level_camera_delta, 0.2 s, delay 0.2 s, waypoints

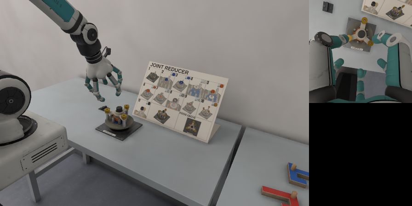R -173 345 824, 21 92 34, 36 25 -90, 90, tips 0 -53 147, 50 -16 146, 31 43 146, -31 43 147, -50 -16 147. Base. Camera 565, 2 43 90, 100 -5 0

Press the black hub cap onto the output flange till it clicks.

done
